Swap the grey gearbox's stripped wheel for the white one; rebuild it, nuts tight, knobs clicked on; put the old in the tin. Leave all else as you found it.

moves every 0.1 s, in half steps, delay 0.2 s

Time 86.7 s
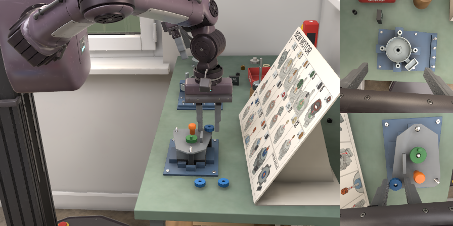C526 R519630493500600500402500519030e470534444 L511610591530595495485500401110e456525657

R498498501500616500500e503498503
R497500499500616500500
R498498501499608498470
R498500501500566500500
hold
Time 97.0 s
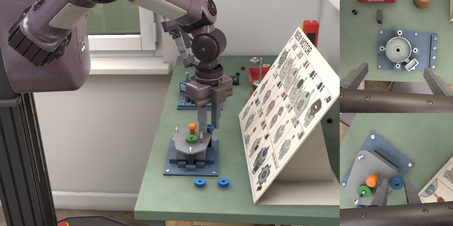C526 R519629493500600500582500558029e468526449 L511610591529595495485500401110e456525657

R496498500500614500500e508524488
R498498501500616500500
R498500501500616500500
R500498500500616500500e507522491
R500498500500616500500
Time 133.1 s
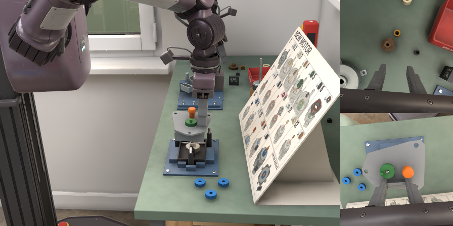C526 R515619484495600500512500599035e460525442 L546632633529596506523499403040e463550665

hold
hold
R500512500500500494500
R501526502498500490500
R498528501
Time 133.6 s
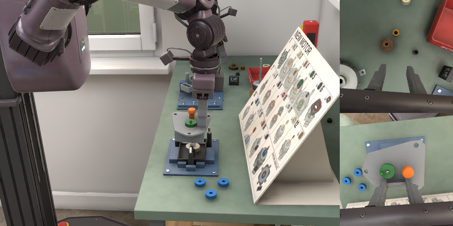C526 R514619484495600500512500599035e459525442 L546632632529596506522499403040e463550664

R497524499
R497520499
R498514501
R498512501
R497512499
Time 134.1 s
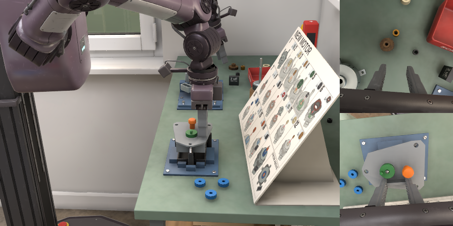C526 R515626484500600500512500599035e461527440 L546632632529596506522499403040e463550664

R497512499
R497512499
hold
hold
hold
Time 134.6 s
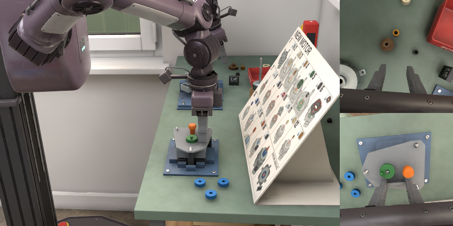C526 R515630484500600500512500599035e462529441 L546632632529596506522499403040e463550664

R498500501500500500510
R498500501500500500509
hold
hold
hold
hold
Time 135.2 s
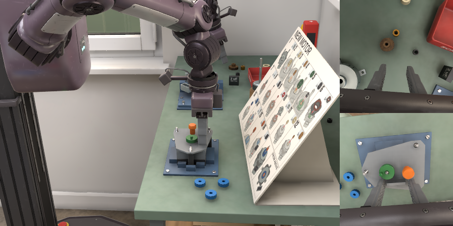C526 R515631484500600500512500599045e462529441 L546632632529596506522499403040e463550664

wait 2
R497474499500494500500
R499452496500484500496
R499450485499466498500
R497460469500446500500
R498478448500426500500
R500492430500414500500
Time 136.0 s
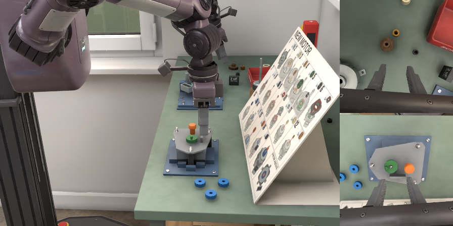C526 R515623482500600499498501600040e459526440 L546632632529596506522499403040e463550664

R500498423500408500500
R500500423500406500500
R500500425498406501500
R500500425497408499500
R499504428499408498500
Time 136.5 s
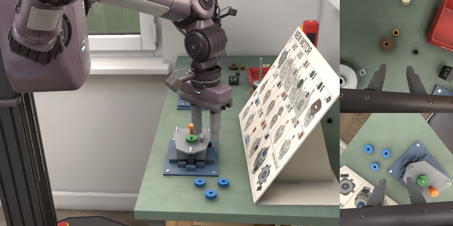C526 R515620464500600501426500567040e450524436 L546632632529596506522499403040e463550664

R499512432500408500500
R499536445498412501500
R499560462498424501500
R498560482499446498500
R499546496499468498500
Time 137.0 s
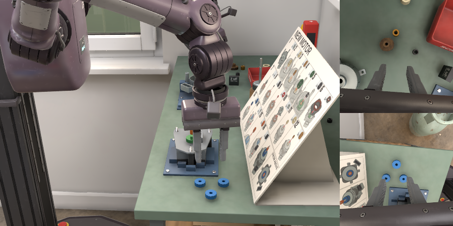C526 R516624445500600500401500486040e447522436 L545632632529595506522499403040e463550664

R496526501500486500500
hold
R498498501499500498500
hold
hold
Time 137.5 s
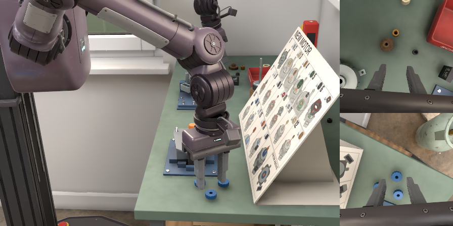C526 R516635443499600500409499458040e451525436 L546632632529596506522500403040e463550664

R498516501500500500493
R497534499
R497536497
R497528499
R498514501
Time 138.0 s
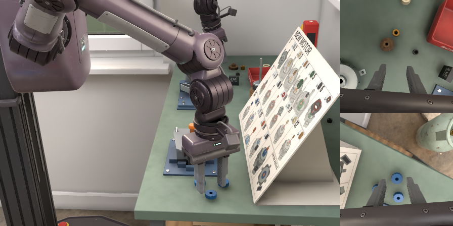C526 R516639443500600500409500458040e452527436 L545632632529596506522499403040e463550664

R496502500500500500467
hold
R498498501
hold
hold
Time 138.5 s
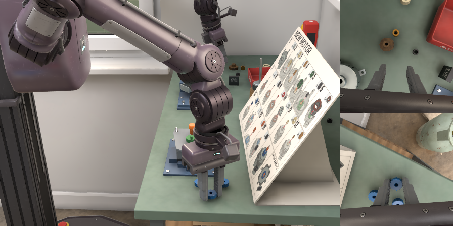C526 R515643443500600500409500458024e454528435 L546632632529596506522500403040e463550664

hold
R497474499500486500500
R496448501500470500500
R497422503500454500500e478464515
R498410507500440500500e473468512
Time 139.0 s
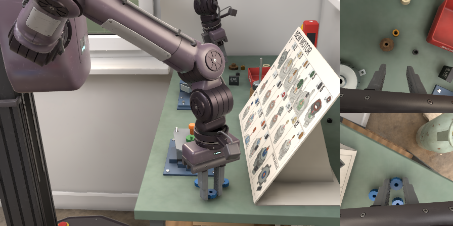C526 R516641442500600500411500454024e453527436 L546632632529596506522500403040e463550664

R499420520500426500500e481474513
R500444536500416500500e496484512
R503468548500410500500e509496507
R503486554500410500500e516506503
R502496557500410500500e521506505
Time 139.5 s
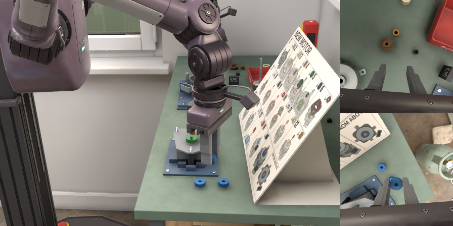C526 R516621447500600500454500411024e446519438 L545632632529595506523499403040e463550664

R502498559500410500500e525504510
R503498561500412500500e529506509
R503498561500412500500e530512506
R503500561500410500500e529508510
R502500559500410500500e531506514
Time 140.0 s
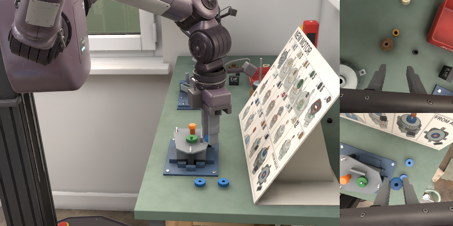C526 R517619463500600499539500408024e450520440 L546632632529596506522500403040e463550664

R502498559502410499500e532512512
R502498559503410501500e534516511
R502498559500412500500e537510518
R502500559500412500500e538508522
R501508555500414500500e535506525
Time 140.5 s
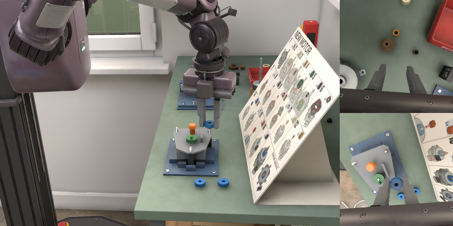C526 R518619480500600500596500471024e458523442 L546632632529596506522500403040e463550664

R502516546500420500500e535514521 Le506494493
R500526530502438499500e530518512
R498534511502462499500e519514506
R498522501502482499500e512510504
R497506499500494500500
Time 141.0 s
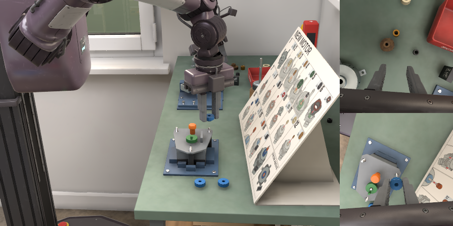C526 R519623493500600499590500545024e467526447 L546632632529595506522499403040e463549664

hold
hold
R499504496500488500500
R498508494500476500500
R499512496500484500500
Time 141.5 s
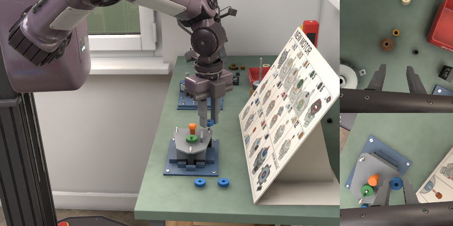C526 R519626494500600500585500552024e468527447 L546632632529595506522499403040e463549664

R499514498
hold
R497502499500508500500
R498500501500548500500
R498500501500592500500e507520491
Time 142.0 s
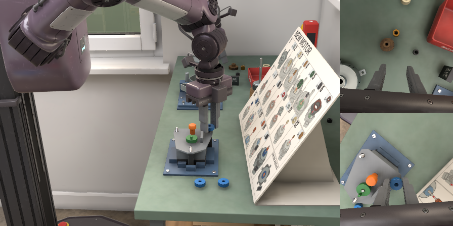C526 R520629493500600500579500561024e468527448 L546632632529596506522499403040e463549664

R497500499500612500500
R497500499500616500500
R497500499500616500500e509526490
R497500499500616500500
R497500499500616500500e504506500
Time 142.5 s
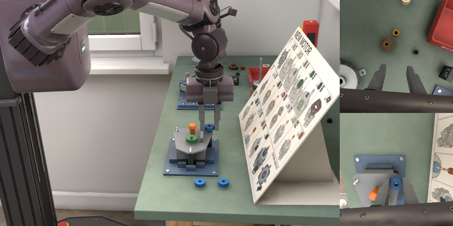C526 R520629493500600500599500484024e469531445 L546632632529596506522499403040e463549664

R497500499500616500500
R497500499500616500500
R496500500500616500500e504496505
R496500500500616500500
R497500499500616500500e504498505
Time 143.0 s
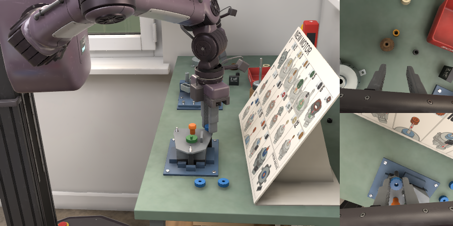C526 R520629493500600500529500404024e470535444 L546632632529596506522499403040e463549664

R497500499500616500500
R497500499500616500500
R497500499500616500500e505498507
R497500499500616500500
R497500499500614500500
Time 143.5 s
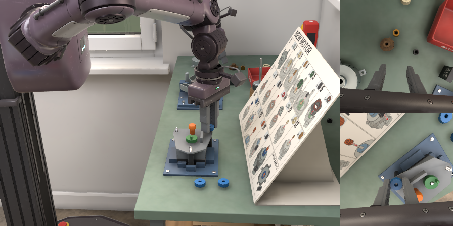C526 R520629493500600500427500432024e470534443 L546632632529596506522499403040e463549664

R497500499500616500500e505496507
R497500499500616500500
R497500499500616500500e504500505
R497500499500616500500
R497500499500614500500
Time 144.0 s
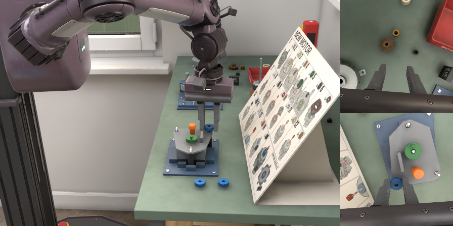C526 R520629493500600500407500536024e470534444 L546632632529595506522499403040e463549664

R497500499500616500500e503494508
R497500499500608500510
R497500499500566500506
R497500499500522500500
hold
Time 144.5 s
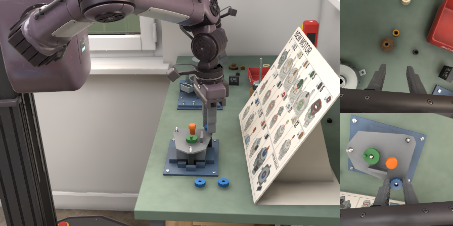C526 R520629493500600500489500599024e470534444 L546632632529596506522499403040e463549664

hold
hold
hold
hold
R498498501500452500500
R498498501500402500500
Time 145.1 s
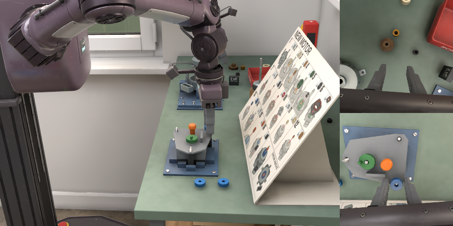C526 R519629493500600500498500600030e470534444 L546632632529596506522499403040e463549664

R498498501500386500500
R497498499500384500500
R497500499500384500500e500484513
R497500499500384500500
R499498498500384500500e503500503
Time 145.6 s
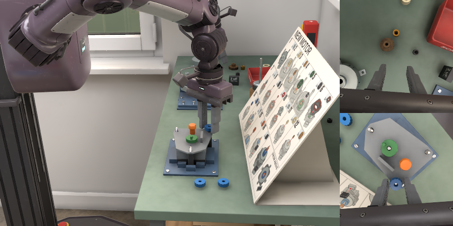C526 R519629493500600500426500567030e469529447 L546632632529596506522499403040e463549664

R500498500500384500500
R497500499500384500500e505504502
R497498499500384500500e504504500
R497500499500386500500e506502504
R497498499500386500500e503500503
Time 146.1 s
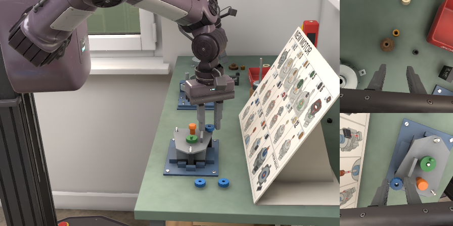C526 R520629493500600500407500462030e469528447 L546632632529596506522499403040e463549664

R497498499500384500500e502498506
R497498499500384500500e503502501
R497500499500384500500
R499500498500384500500e504504500
R500498500500384500500
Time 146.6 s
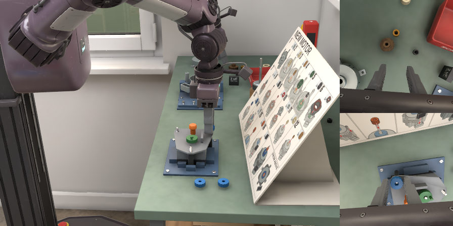C526 R519629493500600499493499400030e469528447 L546632632529596506522499403040e463549664

R497500499500386500500e504502500
R497498499500384500500e504504499
R497500499501384502500e504506500
R498498501500386500500e505504502
R498498501500384500500e503500503
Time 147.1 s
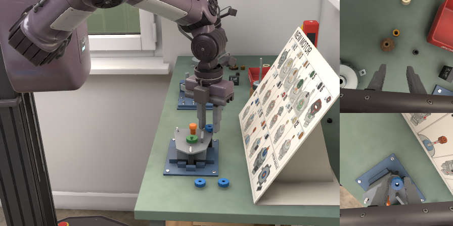C526 R519629493500600499587500450030e469528447 L546632632529596506522499403040e463549664

R497498499500384500500e503502503
R497500499500392500470
R497500499500434500500
R497498499500478500500
hold
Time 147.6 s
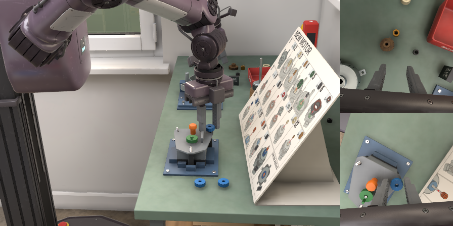C526 R520629493500600500584500554030e468527448 L546632632529596506522499403040e463549664

hold
hold
R499498498500508500500
R499498498500550500500e509516495
R499500498500594500500
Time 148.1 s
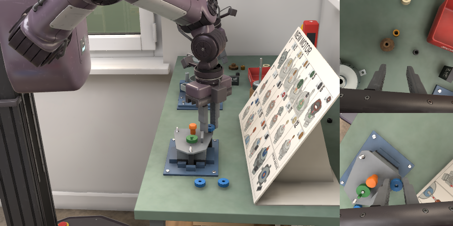C526 R519629493500600500579500562024e468527448 L546632632529596506522499403040e463549664

R497500497500612500500
R497500497500616500500e507522489
R497500497500616500500
R497500497500616500500
R497500497500616500500
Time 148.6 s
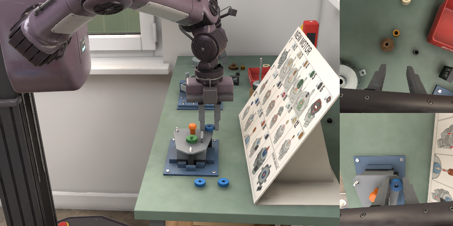C526 R520629494500600500599500485024e469531445 L546633632529596506522499403040e463549664

R495500498500616500500
R495500498500616500500
R495500498500616500500e504498505
R495500498500616500500
R494500500500616500500
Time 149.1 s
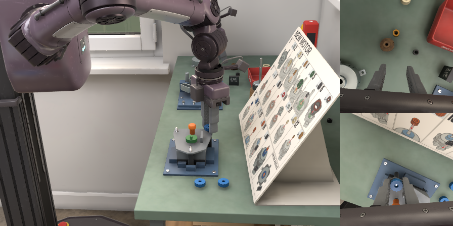C526 R520629493500600500529500404024e470535443 L546633632529596506522499403040e463549664

R494500500501616502500e505494509
R496500500501614502500
R494500500500614500500
R496500501500616500500e505498507
R496500501501616502500
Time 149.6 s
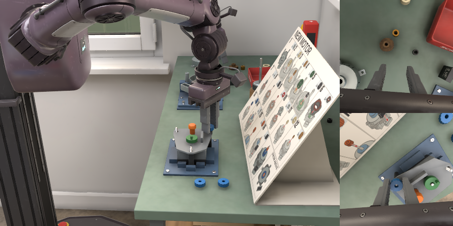C526 R520629493500600500427500432024e469534444 L546632632529596506522499403040e463549664

R496498501500616500500e505496507
R497498503500616500500
R499498503500616500500
R501498502502616499500e505500507
R500498500502616499500
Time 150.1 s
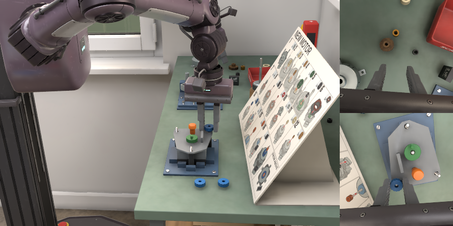C526 R519630493500600499407500536024e470534444 L546632632529595506522499403040e463549664

R500498500499614498500
R500498500500608500510e504496505
R500498500500568500506
R500498500499522498500
hold
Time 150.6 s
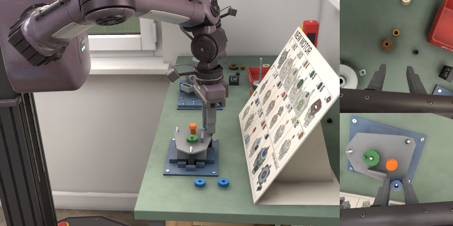C526 R519630493499600500489500599024e470534444 L546632632529595506522499403040e463549664

hold
hold
hold
hold
R497500499500450500500
R497500499500402500500
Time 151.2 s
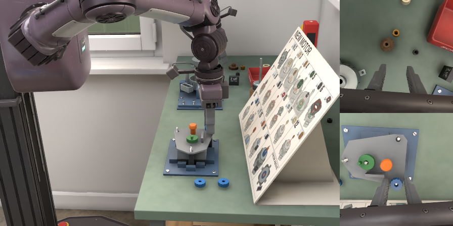C526 R520630493500600500498500600030e470534444 L546632632529596506522499403040e463549664

R497498499500386500500
R498498501500384500500
R498498501500384500500
R497498499500384500500e502490512
R497498499500384500500e503504503
